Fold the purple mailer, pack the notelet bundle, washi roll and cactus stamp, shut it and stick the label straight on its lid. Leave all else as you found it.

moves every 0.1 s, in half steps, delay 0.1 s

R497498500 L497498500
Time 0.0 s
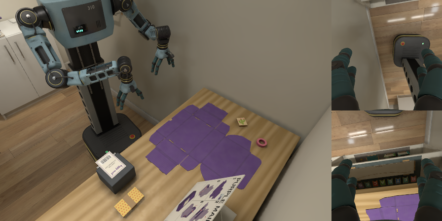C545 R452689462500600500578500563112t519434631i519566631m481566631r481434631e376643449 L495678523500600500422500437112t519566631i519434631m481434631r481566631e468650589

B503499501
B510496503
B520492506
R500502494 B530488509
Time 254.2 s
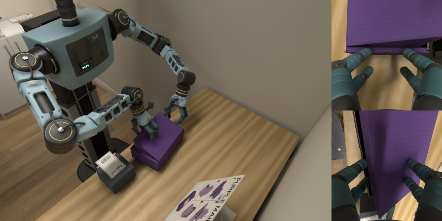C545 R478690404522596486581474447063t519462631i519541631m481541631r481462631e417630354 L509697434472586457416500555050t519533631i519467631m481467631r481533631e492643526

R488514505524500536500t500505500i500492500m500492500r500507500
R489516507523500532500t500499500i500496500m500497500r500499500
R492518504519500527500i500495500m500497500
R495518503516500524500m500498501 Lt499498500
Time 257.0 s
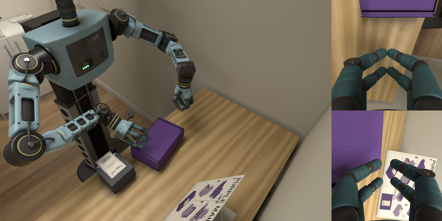C545 R476682387584545469542411484016t519483630i519515630m481516630r481484630e392631344 L521682442500600500417500555000t518509630i519493630m481492630r481508630e502634516

L499500502r500501501
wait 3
L497500500
L497502500
hold
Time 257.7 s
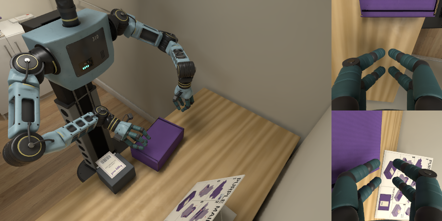C545 R476682387585542469539409485020t519482631i519518631m481518631r481482631e392632344 L521682442500600500417500555004t518510631i519490631m481490631r481511631e502634516

hold
hold
hold
B495500491
B488501476
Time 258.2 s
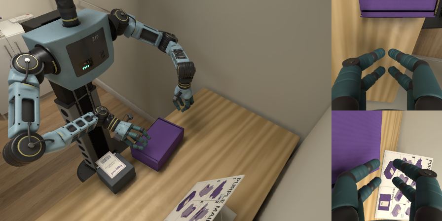C545 R476682387585542469539409485020t519482631i519518631m481518631r481482631e392632344 L521682442500600500417500555004t518510631i519490631m481490631r481511631e502634516

B479502459
B472503446
B466504437
B464505432
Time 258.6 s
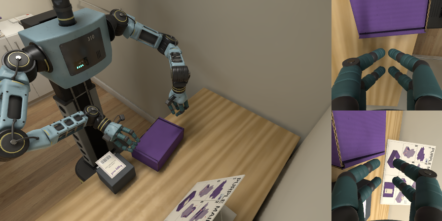C545 R462683384581542460538409481020t519482631i519518631m481518631r481482631e372632350 L512683433500600500423500564004t518510631i519490631m481490631r481511631e500634509

B465505432
L502500501 B468504438
B473503448
B481502462
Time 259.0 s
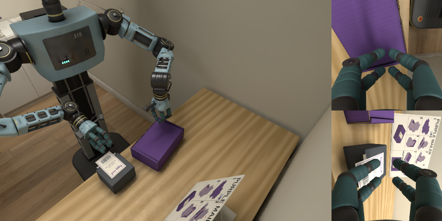C545 R433682382572542445533409474020t519482631i519518631m481518631r481482631e340632366 L492682422500600500437500577004t518510631i519490631m481490631r481511631e496634498

B490501479
hold
hold
hold
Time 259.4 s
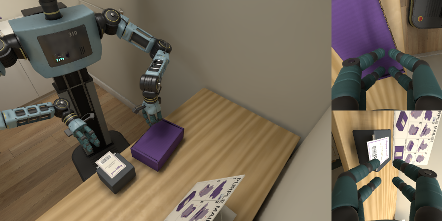C545 R422682383568542439531409472020t519482631i519518631m481518631r481482631e328632374 L484682418500600500443500582004t518510631i519490631m481490631r481511631e493634493

hold
hold
hold
hold
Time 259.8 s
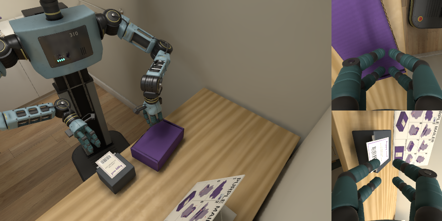C545 R423682383568542439531409472020t519482631i519518631m481518631r481482631e328632374 L484682418500600500443500582004t518510631i519490631m481490631r481511631e494634494

hold
hold
hold
hold
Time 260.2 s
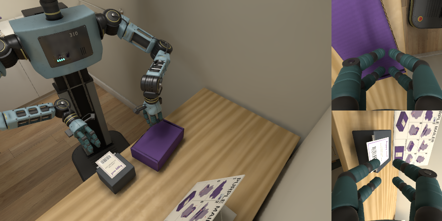C545 R423682383568542440531409472020t519482631i519518631m481518631r481482631e328632374 L484682418500600500443500582004t518510631i519490631m481490631r481511631e494634493

R504518508498500499500 L517498499500492500500
R508538512495498496500 L538496495500484500500
R514564509492498491500 L563494490500472500500
R516576500488498487500t500503500i500497500m500497500r500503500e532544521 L580492489500464500500
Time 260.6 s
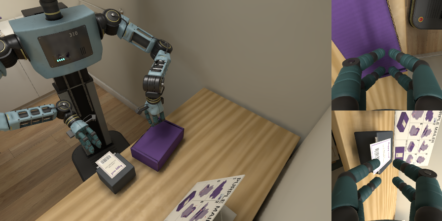C545 R424686384568540439530408473020t519482631i519518631m481518631r481482631e330634374 L488682417500600500439500579004t518510631i519490631m481490631r481511631e494633493

R522566490488500487500t500502499i500495498m500495498r500505498 L590492489500460500500
R527546481491500489500t500503500i500498500m500498500r500502500 L593492489498458499500
R528524476t500502500i500495499m500495499r500505499 L584492490498462499500
R525512477t500501501i500500501m500500501r500500501 L567492491498470499500
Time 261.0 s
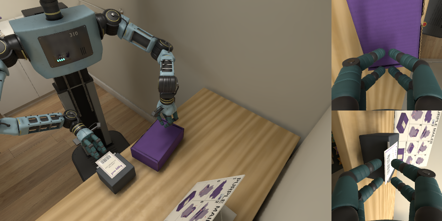C545 R428696382571532437524405479014t519484630i519515630m481515630r481485630e335640378 L502681415499600500423499564004t518510631i519490631m481490631r481511631e494632491

R516504484t500502500i500495499m500495499r500505499 L544494495500480497500
Rt500500501i500502501m500502501r500498501
R501498498
Rt500505500i500497501m500497501r500503501
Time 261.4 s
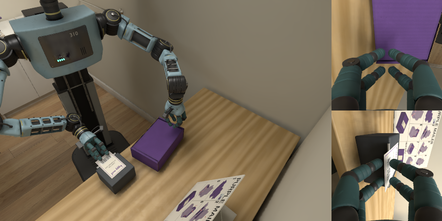C545 R431697379571531437523405479011t519486631i519513631m481513631r481487631e337641378 L510680414500600500416500554004t518510631i519490631m481490631r481511631e494630489

hold
Rt500506500i500495500m500495500r500505500
Rt500505500i500495500m500494500r500506500
Rt500505500i500495500m500494500r500506500
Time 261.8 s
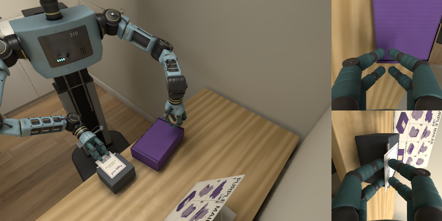C545 R431697379571531437523405479002t519491631i519510631m481510631r481490631e337641378 L510680414500600500416500554004t518510631i519490631m481490631r481511631e494630489

Rt500502499i500498499m500497499r500503499
Rt500505497i500492496m500492496r500507496
Rt500509496i500486493m500486493r500513493
Rt500510495i500484492m500484492r500516492
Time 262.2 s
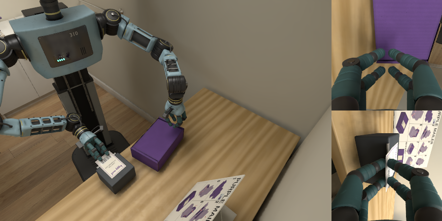C545 R431696379571531437523405479000t519493631i519508631m481507631r481493631e337641378 L510680414500600500416500554004t518510631i519490631m481490631r481511631e494630489

Rm500485492r500515492
hold
hold
hold
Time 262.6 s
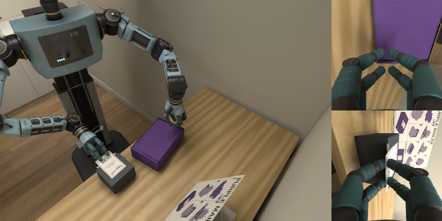C545 R431696379571531437523405479000t519495630i519507631m481506631r481494630e337640378 L510680414500600500416500554004t518510631i519490631m481490631r481511631e494630489

L497496500
hold
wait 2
R497494503
R497488503
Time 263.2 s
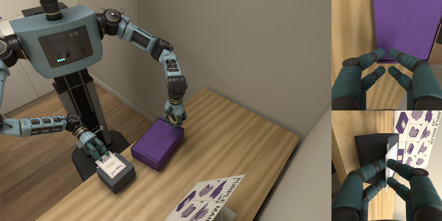C545 R431696379571531437523405479000t519495630i519507631m481506631r481494630e337640378 L510680414500600500416500554004t518510631i519490631m481490631r481511631e494630489

R497478503
R497468503
R495448503e492476485 L497498503
R503430505e497470482
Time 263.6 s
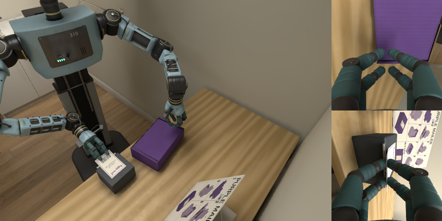C545 R431694379571532437524405479000t519495630i519506631m481506631r481495630e336640377 L510680414500600500416500554004t518510631i519490631m481490631r481511631e494630489

R537428518500496500500
R577438536502494501500
R613450556502490501500e597510509
R634462568502490504500e619514520
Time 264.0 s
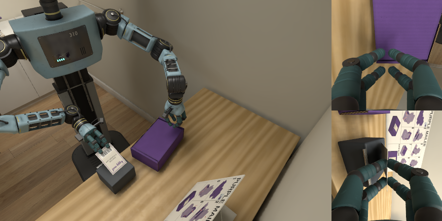C545 R435684381572532438524405479000t519495630i519507631m481506631r481495630e338636375 L509680414500600500416500554004t518510631i519490631m481490631r481511631e494630489

R641472574502488504500e629514533
R644480577503488505500e630510544
R644490577505486504500m500485492r500512493e625508556
R643498576505486504500e621506565
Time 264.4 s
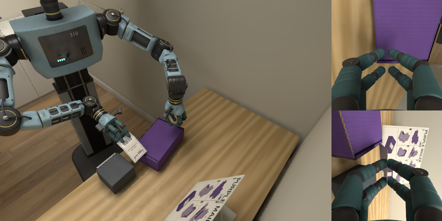C545 R458679392574534442527406480000t519495630i519507631m481506631r481495630e358639380 L510680414500600500416500554004t518510631i519490631m481490631r481511631e494630489

R626506567505488504500e604504566
R604510556503490503500e582502561
R566508537
hold
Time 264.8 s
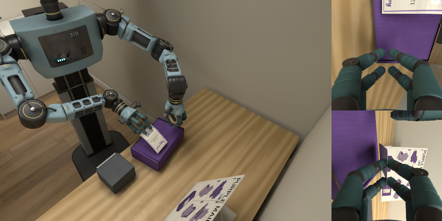C545 R480680403577537447531407480000t519495630i519507631m481506630r481494630e376640390 L510680414500600500416500554004t518510631i519490631m481490631r481511631e494630489

R508500506
hold
hold
hold
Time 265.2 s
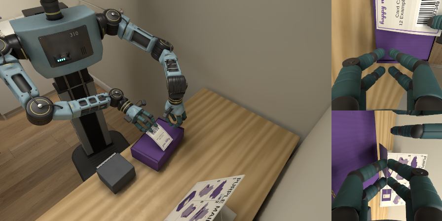C545 R484680405578537449531407480000t519495630i519507631m481506630r481494630e379640393 L510680414500600500416500554004t518510631i519490631m481490631r481511631e494630489

R494508500 L492498491
R492516501 L486498480
R487526502502500501500 L477500468
R483530504503500503500 L471500460
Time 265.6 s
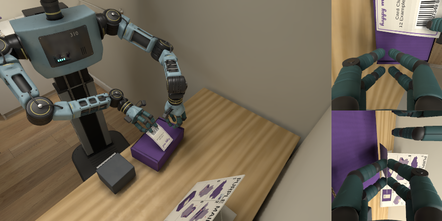C545 R484681406578537449531407480000t519495630i519507631m481506630r481494630e379640393 L509680413500600500416500554004t518510631i519490631m481490631r481511631e494630488

R482534509506500508500 L469502456
R481534510510500513500 L468502455
R484530510511500517500 L466508456
R485524508513500519500 L464512456
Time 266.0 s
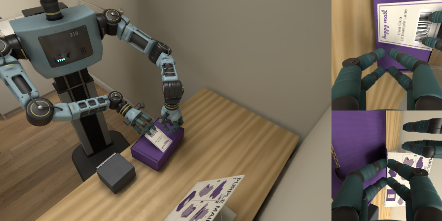C545 R481687406576541450534409477000t519495630i519507631m481506630r481494630e378642394 L505681406500600500416500554004t518510631i519490631m481490631r481511631e491630481

R489520507513500519500i500485492r500512495e505492497 L461520457
R492516504511500517500 L461526459
R496510502508500515500 L468532470
R497508500507500511500 L476534482
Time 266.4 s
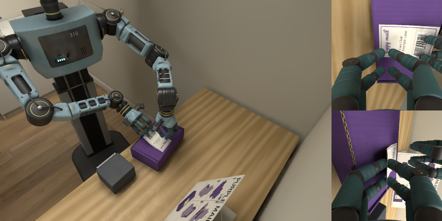C545 R480691408571552453544415471000t519495630i519506631m481506630r481494630e378642394 L499684399500600500416500554004t518510631i519490631m481490631r481511631e488631474

R497504500505500507500 L484538494
L490540499
L493540502
L496536502
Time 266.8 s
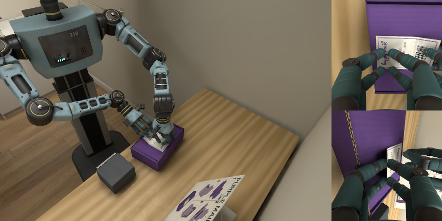C545 R480692408569557455548418469000t519495630i519506631m481506630r481494630e379641394 L497690397500600500416500554004t518510631i519490631m481490631r481511631e485633472

L496530502
L497522500
hold
L497516500500502500500m500499501
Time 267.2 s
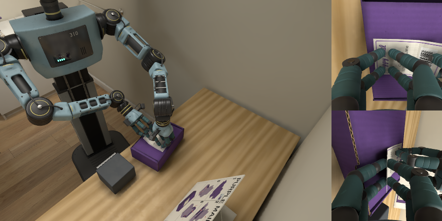C545 R480692408569557455548418469000t519495630i519506630m481506630r481494630e379641394 L496694397500600500416500554004t518510631i519490631m481490630r481510631e484635472

Li500499501
hold
hold
R501496498t500504498i500492496m500493496r500506497 L497518500t501501501m500498502
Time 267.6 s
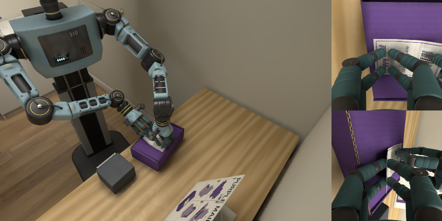C545 R479692408569557455548418469000t519495630i519506630m481506630r481494630e379641394 L496694397501600500416501555004t518510631i519490630m481491630r481511631e484635472

R501494498t500499500i500499500m500501500r500501500
R501492498t500498500i500502500m500502500r500498500 L497520500i500498502m500497502
R501492498t500496500i500504500m500504500r500496500
R501492498500496500500t500490500i500511500m500510500r500489500
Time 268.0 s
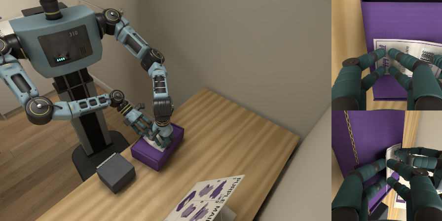C545 R480691408569557455548418469000t519493630i519507631m481508631r481494630e379641394 L496694397501600500416501555003t519510631i519490630m481491631r481511631e484635472

R498494499500492500500t500488500r500487500
R497496500500484500500t500489500i500507500r500488500 Lm500496502
R492496504500474500500t500492500r500491500 Lt500502501i500497502
R489496504500464500500 Lm500495502
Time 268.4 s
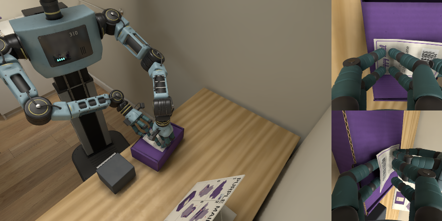C545 R480691407570557457549418470020t519481631i519517631m481516631r481482630e378640392 L496694396501600499416501555003t519510631i519491631m481491630r481511631e484635472

R485498506502458501500t500502499i500496499m500496499r500502499 Li500496502
R482498509502460501500t500508498i500490497m500491497r500510498e468474457
R483498511502468501500t500511497i500485495m500485495r500517496 Lm500494503r500498501
R481498513502482501500t500509497i500487495m500487495 L499520502m500493503
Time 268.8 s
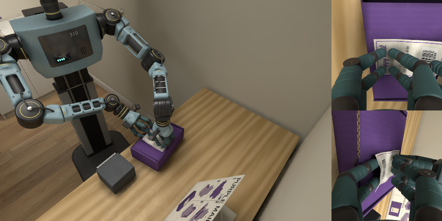C545 R479690408577557471554418481016t518482631i519514630m481514630r481482629e373638386 L496694396500600500416500555003t519510631i519491631m481491630r481512631e484635472

R483496511500496500500t500496502i500508503m500508503r500495502 Li500495503
R483496511500504500500m500513504r500491502 Lr500498500
R483496511500508500500t500494502i500513504m500513504r500491502 Li500494502
R480496514502512501500i500506501m500506501r500494500 Lt500501500m500492503
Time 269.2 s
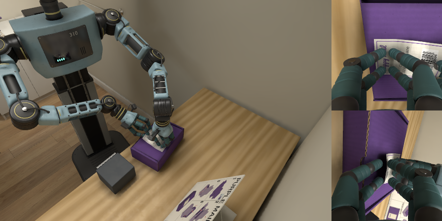C545 R478690409579557477555418485012t518484631i519512630m481513630r481484632e372637384 L496694396500600500416500555003t519511631i519491631m481491631r481511631e484635472

R478496513502516501500m500501500 Li500493503
R489498507500514500500r500501499 Li500493503
Li500493503m500492503
R501500498500504500500 Li500492503
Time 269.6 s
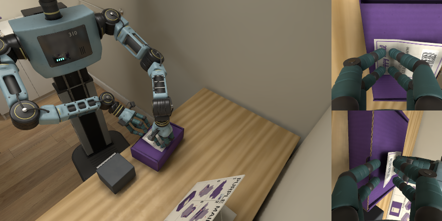C545 R474690411577557472554418480019t518482631i519518631m481518631r481479632e371638385 L496694396501600500417501555004t518511631i519491631m481490631r481510631e484635471

Rr500502500
hold
R501502498 Lm500491503
Li500491503
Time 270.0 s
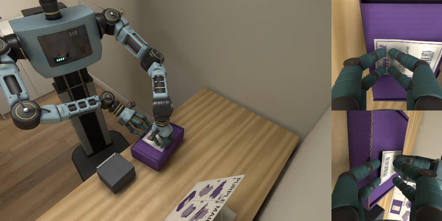C545 R474689411577557470553418480020t518482631i519518631m481518631r481482631e371639386 L496694396501600500416501555004t518511631i519491631m481490631r481510631e484635471

hold
R504504498
R507504498 Li500490503m500491503r500501500
hold
Lm500490503
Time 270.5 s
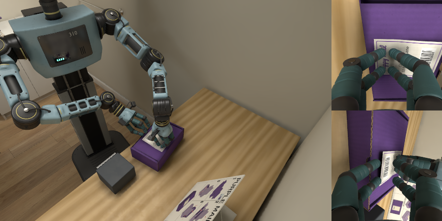C545 R474690411577557470553418480020t518482631i519518631m481518631r481482631e372639386 L496694396501600500416501555004t518511631i519491631m481490631r481510631e484635472

R501502498 Lt501500500
Li500489503
Lm500490504
R497502500 L502516501
R484500507 L500506503t500501501
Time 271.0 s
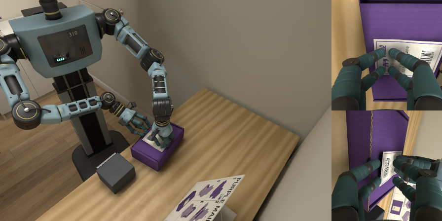C545 R475690411577557470553418480020t518482631i519518631m481518631r481482631e372639386 L496694396501600499417501555004t519510631i519490630m481490630r481510631e484635472

R467498514 L499496504i500489504
R448490512e470498480 L494488508m500490504e509494511
R436482501e458490470 L484484513
R423470467e435474453 L469484521t499499500i500495502m500494502
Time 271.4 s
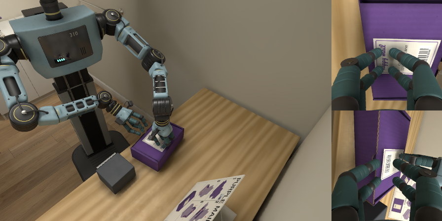C545 R469689413576557470553418479020t518482631i519518631m481518631r481482631e369640385 L496694397501600500417501555012t519511632i519483633m481484633r481510631e484635472

R415462436e413462442 L460488526i500505498m500503498
R414460412e398452441 L462498526t500499499i500508497m500507497
R419464400e395450448 L470512520i500508497m500508497
R426468393e395446456 L483522511
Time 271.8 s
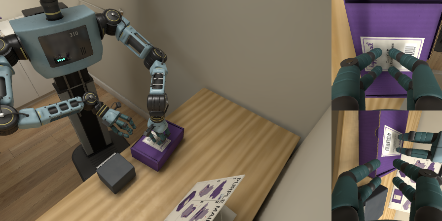C545 R457684403577557471553418480020t518482631i519518631m481518631r481482631e357635376 L490692400501600500417501555008t519510631i519486632m481485632r481510631e486636477

R431474392 L489526507
R439480404 L496520505
R452486423 L496510505i500501500
R469492450 L496500505
